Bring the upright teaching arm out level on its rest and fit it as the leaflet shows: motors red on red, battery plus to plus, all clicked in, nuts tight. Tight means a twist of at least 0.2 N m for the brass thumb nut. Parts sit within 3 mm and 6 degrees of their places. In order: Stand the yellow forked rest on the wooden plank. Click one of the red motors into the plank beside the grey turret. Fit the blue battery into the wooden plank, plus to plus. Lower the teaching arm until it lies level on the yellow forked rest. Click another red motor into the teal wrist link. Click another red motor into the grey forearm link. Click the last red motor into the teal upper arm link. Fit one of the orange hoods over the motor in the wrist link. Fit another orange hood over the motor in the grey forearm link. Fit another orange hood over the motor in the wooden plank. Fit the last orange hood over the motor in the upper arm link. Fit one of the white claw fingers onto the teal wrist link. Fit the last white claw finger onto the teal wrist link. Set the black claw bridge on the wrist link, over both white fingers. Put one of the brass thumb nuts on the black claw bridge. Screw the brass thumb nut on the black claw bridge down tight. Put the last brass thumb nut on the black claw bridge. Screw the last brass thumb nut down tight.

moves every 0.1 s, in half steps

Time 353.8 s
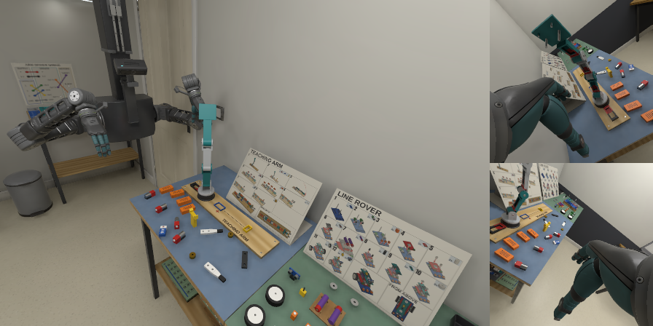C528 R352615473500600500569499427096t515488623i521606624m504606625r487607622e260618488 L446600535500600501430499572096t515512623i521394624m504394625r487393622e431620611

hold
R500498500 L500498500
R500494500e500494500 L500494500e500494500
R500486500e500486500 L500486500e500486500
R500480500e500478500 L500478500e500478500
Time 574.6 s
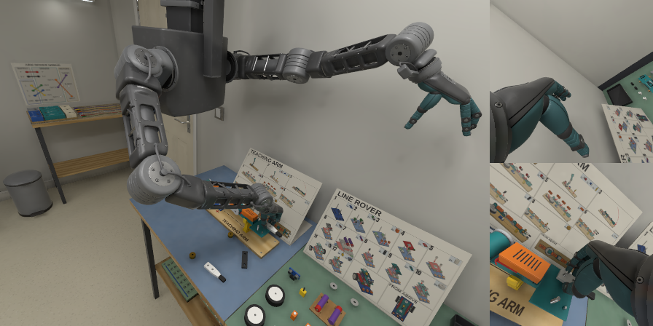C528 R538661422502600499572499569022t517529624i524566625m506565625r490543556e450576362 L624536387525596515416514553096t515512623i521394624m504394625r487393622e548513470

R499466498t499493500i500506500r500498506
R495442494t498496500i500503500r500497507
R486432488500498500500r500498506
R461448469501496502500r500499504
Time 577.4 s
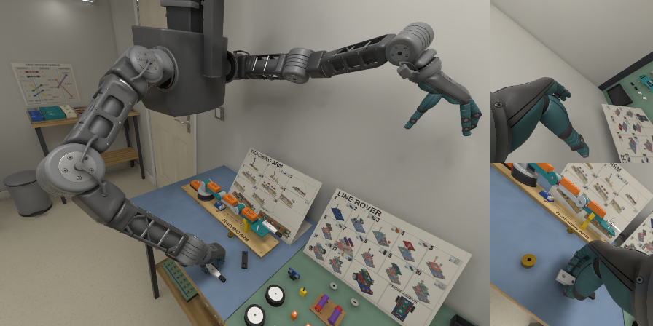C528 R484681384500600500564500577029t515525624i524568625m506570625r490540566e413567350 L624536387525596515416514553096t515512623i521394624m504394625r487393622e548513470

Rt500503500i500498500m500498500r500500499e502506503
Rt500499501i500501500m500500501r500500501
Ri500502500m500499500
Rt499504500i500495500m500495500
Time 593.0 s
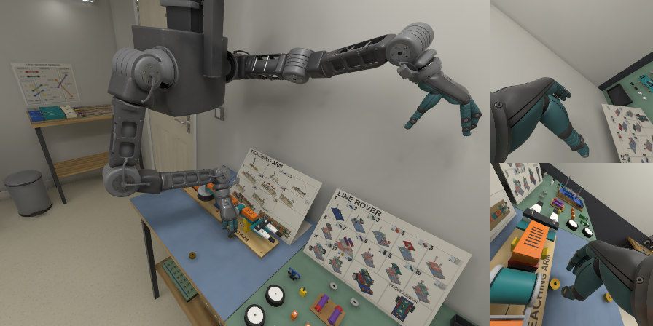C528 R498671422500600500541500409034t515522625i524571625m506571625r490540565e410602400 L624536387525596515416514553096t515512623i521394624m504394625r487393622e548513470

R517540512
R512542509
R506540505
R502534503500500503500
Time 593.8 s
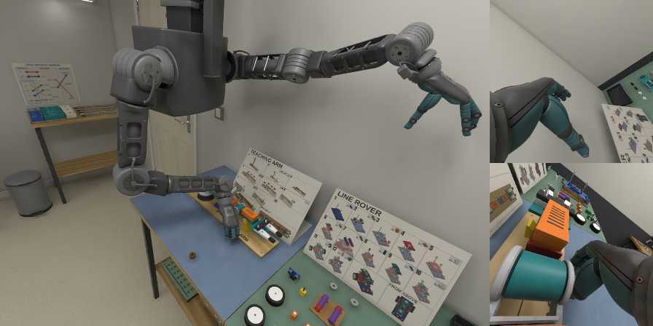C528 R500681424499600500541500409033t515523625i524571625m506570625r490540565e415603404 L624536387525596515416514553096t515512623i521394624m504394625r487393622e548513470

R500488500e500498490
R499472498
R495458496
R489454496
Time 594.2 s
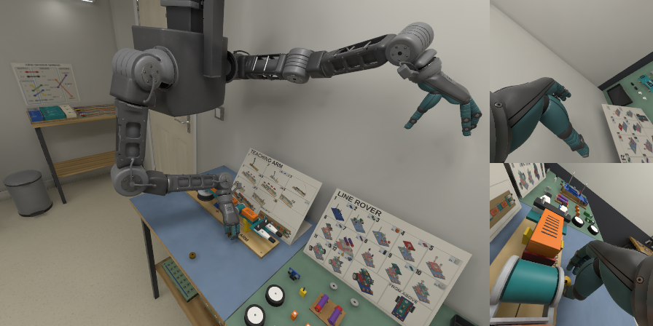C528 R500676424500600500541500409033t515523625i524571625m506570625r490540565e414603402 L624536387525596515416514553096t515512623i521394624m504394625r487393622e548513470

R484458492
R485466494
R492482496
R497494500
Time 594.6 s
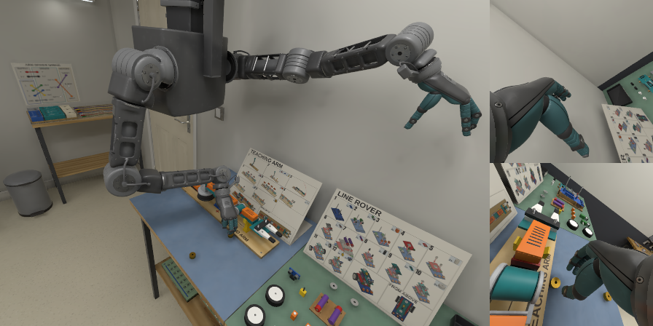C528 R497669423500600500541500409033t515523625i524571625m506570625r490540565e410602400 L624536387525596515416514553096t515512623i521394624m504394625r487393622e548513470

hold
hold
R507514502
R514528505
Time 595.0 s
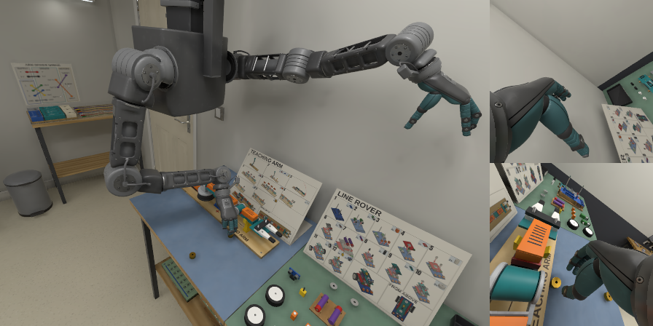C528 R498671423499600500541500409033t515523625i524571625m506570625r490540565e410602400 L624536387525596515416514553096t515512623i521394624m504394625r487393622e548513470

R518540507
R514544505e522506508
R508542504
R503534500
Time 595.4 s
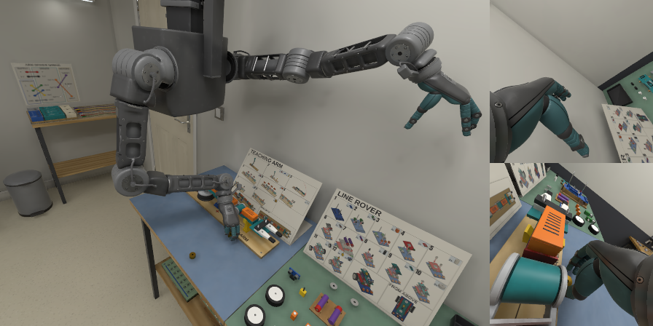C528 R500680424499600500541500409033t515523625i524571625m506570625r490540565e415603403 L624536387525596515416514553096t515512623i521394624m504394625r487393622e548513470

R500520500
hold
R500500500
hold
R498498501
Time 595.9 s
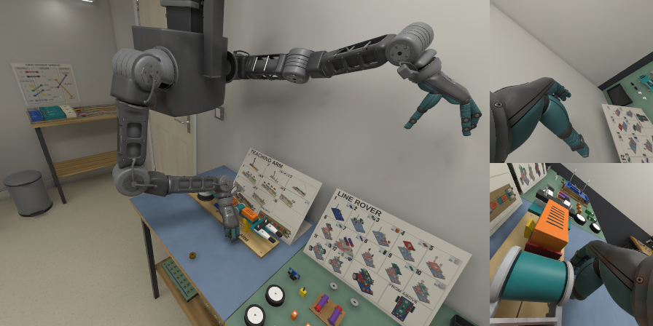C528 R500681424499600500541500409033t515523625i524571625m506570625r490540565e415603403 L624536387525596515416514553096t515512623i521394624m504394625r487393622e548513470

R500486500
R499474498
R493460498
R486454495
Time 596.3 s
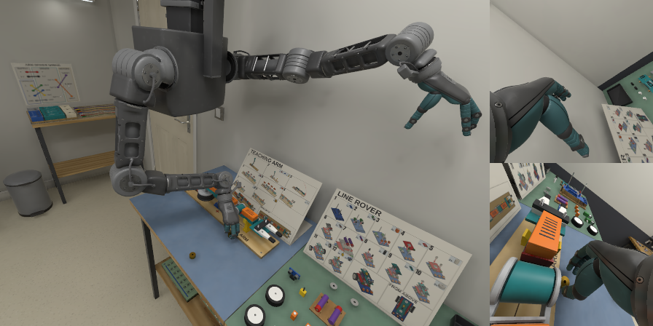C528 R500676424500600500541500409033t515523625i524571625m506570625r490540565e413603402 L624536387525596515416514553096t515512623i521394624m504394625r487393622e548513470

R484456492
R487466493
R492482496
hold
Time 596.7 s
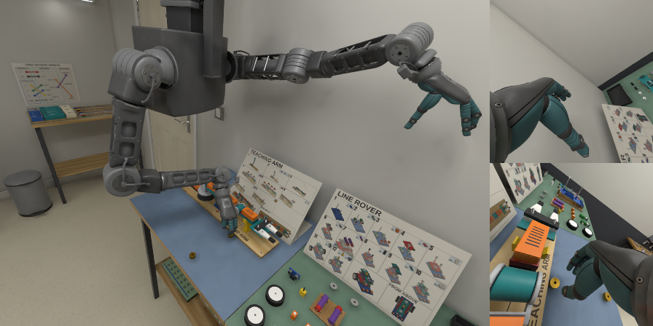C528 R497669422500600500541500409033t515523625i524571625m506570625r490540565e410602400 L624536387525596515416514553096t515512623i521394624m504394625r487393622e548513470

R500500500
hold
R500502500
R508514504e512502499
R513528507
R518538507499500498500
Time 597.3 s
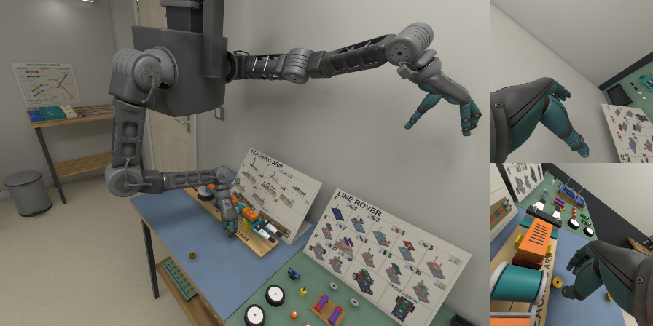C528 R498672423499600500541500409033t515523625i524571625m506570625r490540565e412602401 L624536387525596515416514553096t515512623i521394624m504394625r487393622e548513470

R515544506
R508542504
R504534502
R500520500502500499500
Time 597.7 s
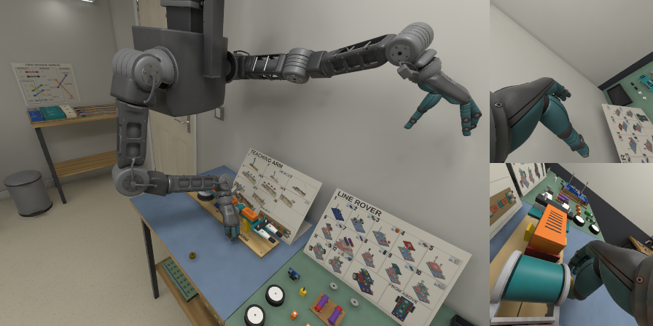C528 R500680424500600499541500409033t515523625i524571625m506570625r490540565e415603404 L624536387525596515416514553096t515512623i521394624m504394625r487393622e548513470

hold
hold
hold
R500486500
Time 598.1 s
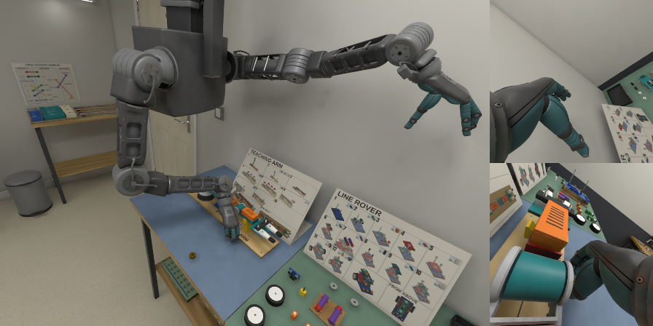C528 R500681424500600500541500409033t515523625i524571625m506570625r490540565e415603404 L624536387525596515416514553096t515512623i521394624m504394625r487393622e548513470

R499472498
R493460498
R486454495e484494482
R484458492e484492479
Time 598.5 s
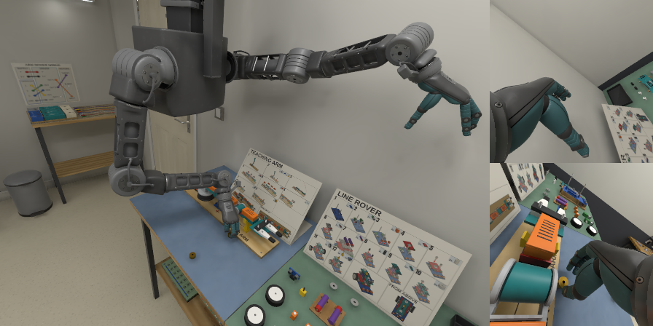C528 R499674424501600500541500409033t515523625i524571625m506570625r490540565e412603402 L624536387525596515416514553096t515512623i521394624m504394625r487393622e548513470

R487466493
R492482496
R497494500
hold
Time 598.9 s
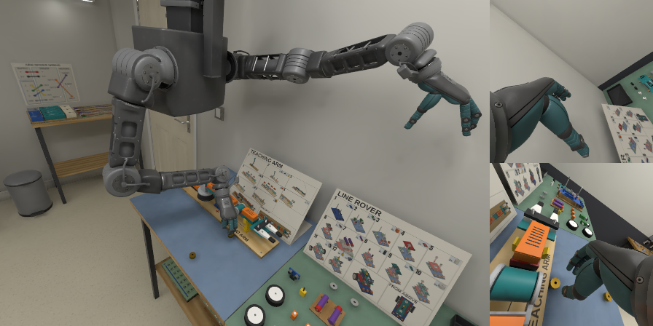C528 R497669423501600500541500409033t515523625i524571625m506570625r490540565e410602399 L624536387525596515416514553096t515512623i521394624m504394625r487393622e548513470

hold
R507514502
R512528506
R516540508
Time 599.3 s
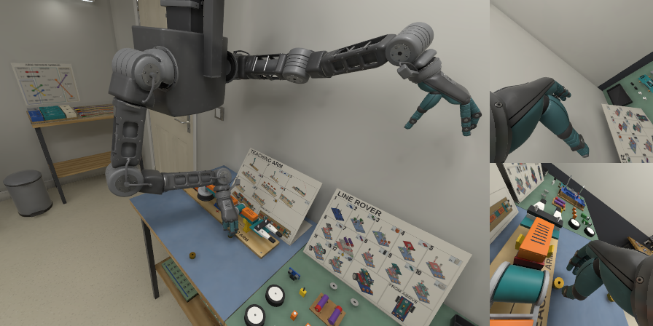C528 R498672423500600500541500409033t515523625i524571625m506570625r490540565e411602401 L624536387525596515416514553096t515512623i521394624m504394625r487393622e548513470

R513544507
R508540504
R504532502
R500520500
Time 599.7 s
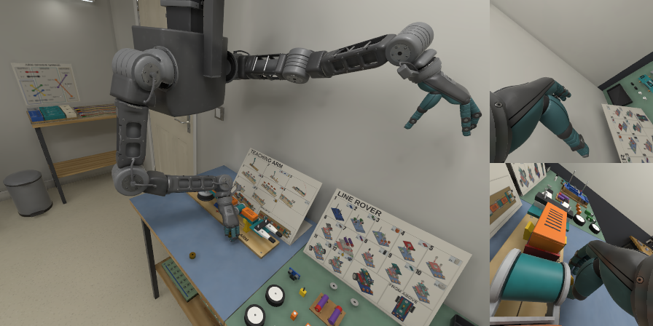C528 R500680424500600500541500409033t515523625i524571625m506570625r490540565e414603404 L624536387525596515416514553096t515512623i521394624m504394625r487393622e548513470

R500508500500500500500
hold
hold
R500486500
R499472498
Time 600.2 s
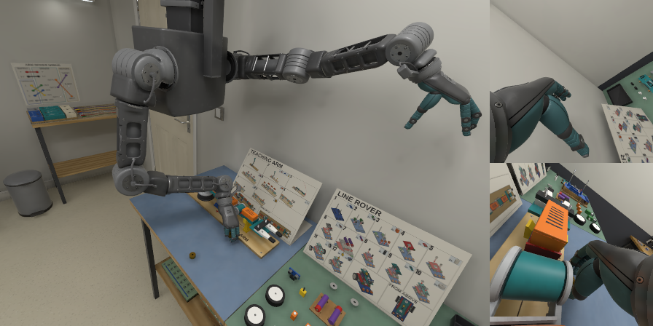C528 R500680424500600500541500409033t515523625i524571625m506570625r490540565e414603404 L624536387525596515416514553096t515512623i521394624m504394625r487393622e548513470

R493458498e489496483
R488454494
R484458492
R485468494
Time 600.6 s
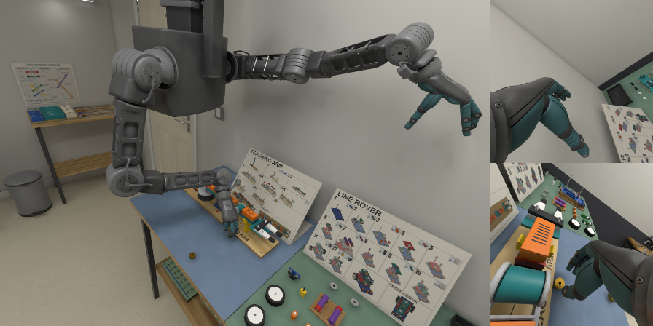C528 R498672423500600500541500409033t515523625i524571625m506570625r490540566e411602400 L624536387525596515416514553096t515512623i521394624m504394625r487393622e548513470

R492482496
R499492498
hold
hold
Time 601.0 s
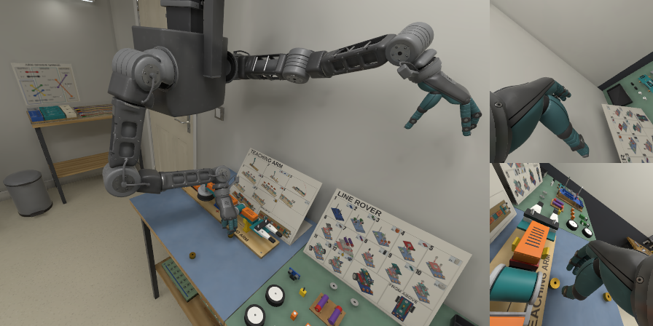C528 R497669423500600500541500409033t515523625i524571625m506570625r490540565e410602399 L624536387525596515416514553096t515512623i521394624m504394625r487393622e548513470

R507514502
R513530507
R516542508498500501500
R513544507
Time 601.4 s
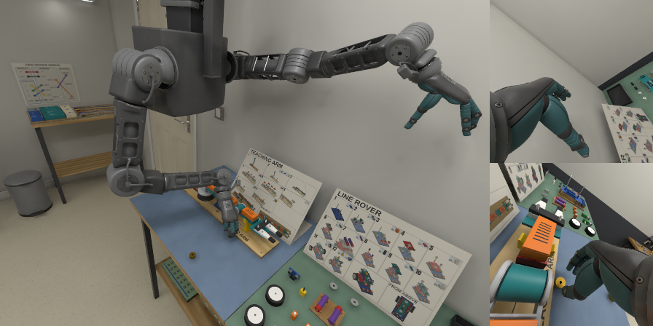C528 R499673423500600500541500409033t515523625i524571625m506570625r490540565e412603402 L624536387525596515416514553096t515512623i521394624m504394625r487393622e548513470

R508542504
R502534503
R500520500
hold
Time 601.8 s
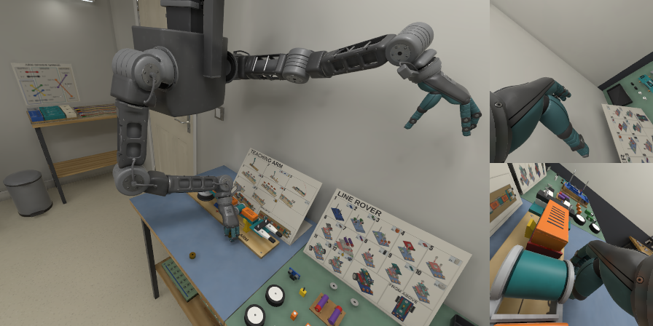C528 R500681424499600499541500409033t515523625i524571625m506570625r490540566e415604404 L624536387525596515416514553096t515512623i521394624m504394625r487393622e548513470

hold
hold
Rt500506500i500495500m500496500
hold
Rt500505500i500495500m500496500
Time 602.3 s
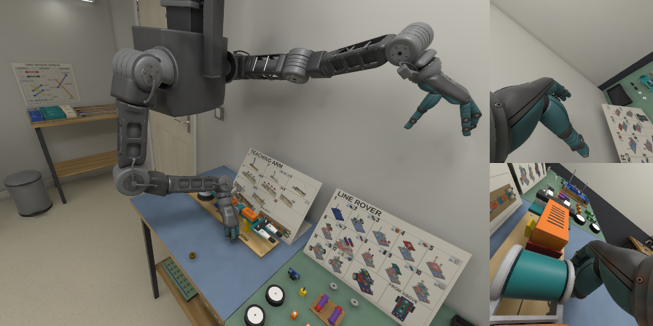C528 R500681424500600499541500409026t515527625i524567625m506567625r490540566e415604404 L624536387525596515416514553096t515512623i521394624m504394625r487393622e548513470

Rt500505500i500495500m500496500
Rt500505500i500495500m500496500
Rt500502500i500495500m500496500
Rt500502499i500499500m501500500
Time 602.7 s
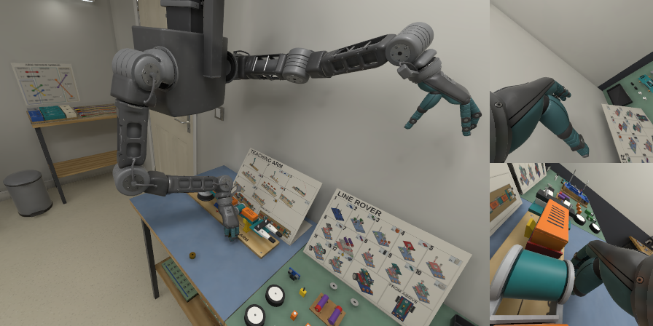C528 R500681424500600499541499409019t515530625i524563626m506564625r490540566e415604404 L624536387525596515416514553096t515512623i521394624m504394625r487393622e548513470

Rt501508498i499497499m500498499
Rt501514496i499495498m500496498r500500497
Rt501516495i499493497m499494497
R500498500r500500497
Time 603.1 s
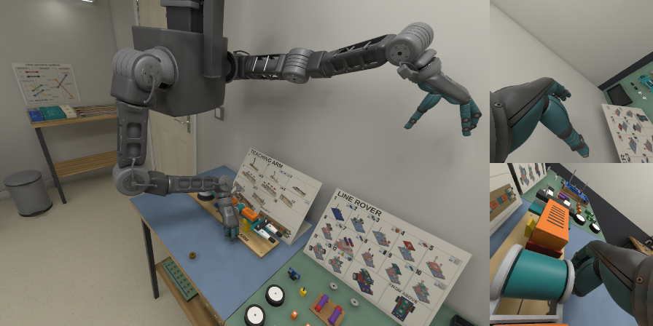C528 R500681424500600499541500409017t515531624i524563626m506564625r490540564e415604404 L624536387525596515416514553096t515512623i521394624m504394625r487393622e548513470

R500482500i498492498m500493498r500500497e500498490
R500460500
R502434499t502513496r500500497
R503418500501498502500
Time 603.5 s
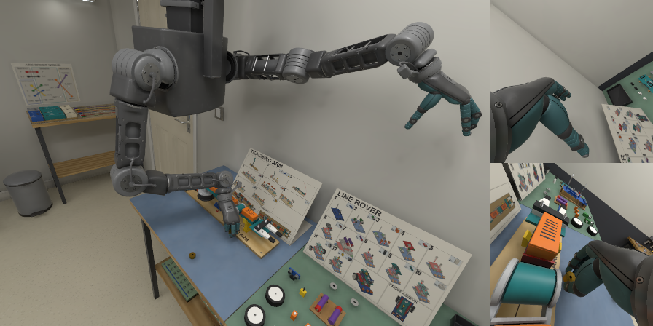C528 R500676424500600499541499409016t515532624i524564626m506563625r490540560e413603402 L624536387525596515416514553096t515512623i521394624m504394625r487393622e548513470

R507412499501484502500i499491497r500501497
R516416495500466500500e496486450
R524432492500448500500e502478430
R530452490500438500500r500501499e506474422
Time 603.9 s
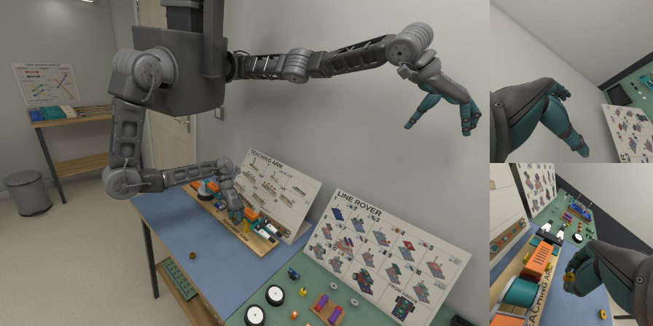C528 R502659424500600500555500416016t515532624i524563625m506563625r490541557e412600393 L624536387525596515416514553096t515512623i521394624m504394625r487393622e548513470

R531468491500432500500e507470424
R531478491500430500500e510466424
R533484490502430499500r499501499e514462426
R533488490503432500500e518460428
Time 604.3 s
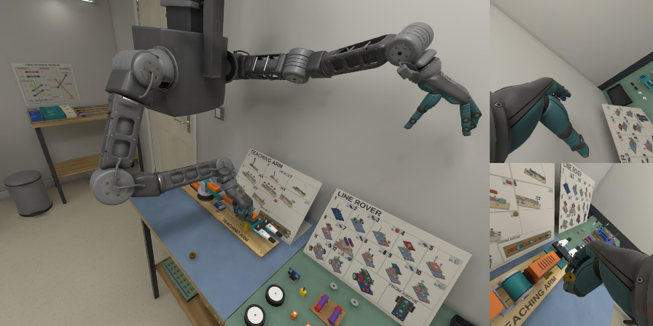C528 R510652421500600499590500457016t515532624i524563625m506563625r490542556e414594378 L624536387525596515416514553096t515512623i521394624m504394625r487393622e548513470

R533492490503432500500e523458432
R533494490502432499500e531454436
R533496490502432499500
R533496490503430500500
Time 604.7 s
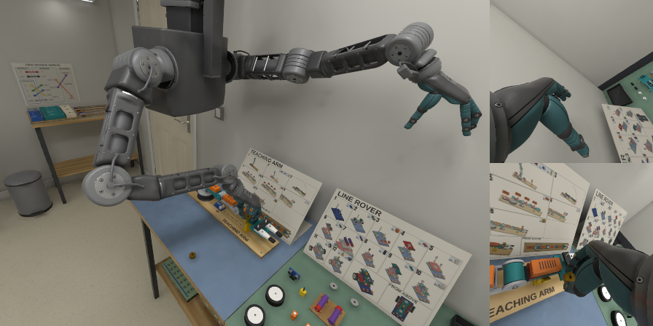C528 R516651420500600498600500504016t515532624i524563625m506563625r489543556e420585365 L624536387525596515416514553096t515512623i521394624m504394625r487393622e548513470

R533496490503430500500
R533496487503432500500
R533496490503432500500
R533498490503434500500
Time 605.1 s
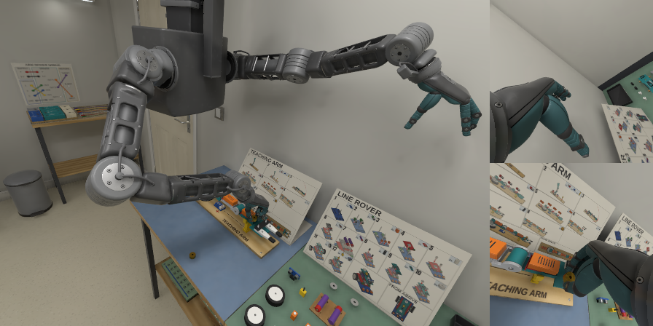C528 R522650418500600499589501546016t515532624i524563625m506563625r489543556e432574355 L624536387525596515416514553096t515512623i521394624m504394625r487393622e548513470

R530506490502444499500
R524514492502456499500
R513512497501474502500
hold
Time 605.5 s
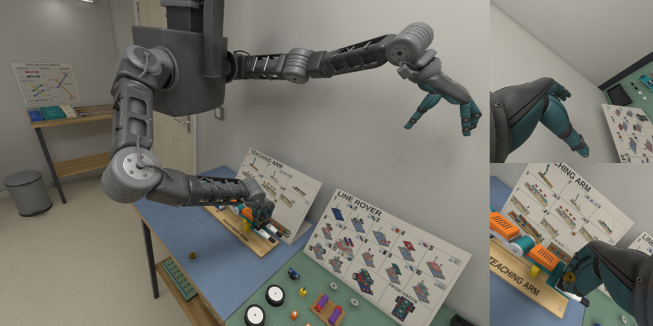C528 R527651416500600500565500576016t515532624i524563625m506563625r489543556e443568353 L624536387525596515416514553096t515512623i521394624m504394625r487393622e548513470

hold
hold
hold
R498506497500500497500
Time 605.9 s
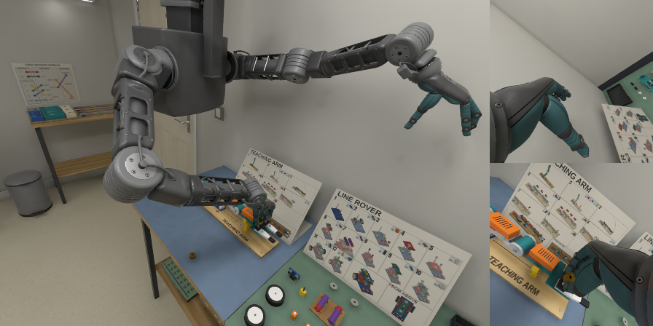C528 R527651416500600500565500576016t515532624i524563625m506563625r489543556e444568353 L624536387525596515416514553096t515512623i521394624m504394625r487393622e548513470

R496510495501500494500
hold
R499502498
hold
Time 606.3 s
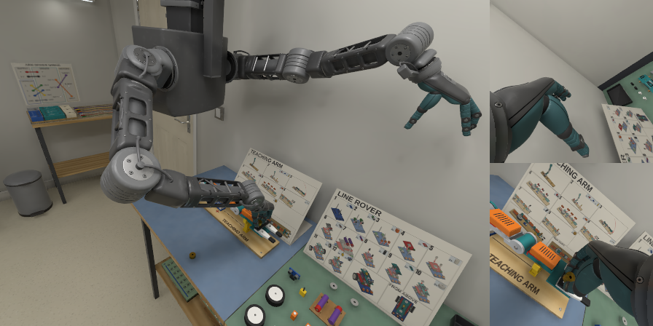C528 R527653416502600500565499576016t515532624i524563625m506563625r489543556e442568353 L624536387525596515416514553096t515512623i521394624m504394625r487393622e548513470

hold
R500500500502500499500
R501500502
R500502500
